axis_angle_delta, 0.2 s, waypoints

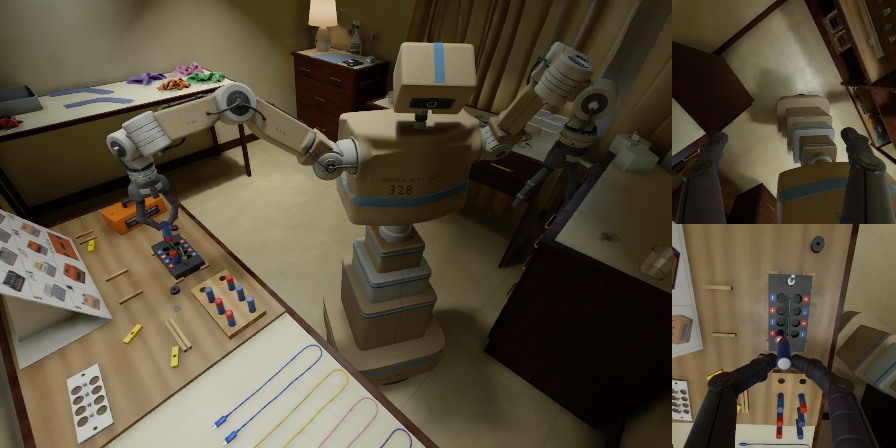R 88 -747 980, 0 1 -100, -51 86 1, 12, tips 0 -15 145, 0 14 146. L 371 173 1113, 0 0 -100, 0 -100 0, 126, tips 0 75 146, 0 -74 147. Base. Camera 867 -479 1556, -74 21 -64, 25 97 2

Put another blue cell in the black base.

right position: -1.1 -1.5 -3.9; rotation: -0.91 0.39 -0.12 0.5; gripper: 0.0; thumb: 0.0 1.7 -0.8; index: 0.0 -2.7 -1.4
left position: 0.0 0.0 0.0
base: 0.0 0.0 0.0
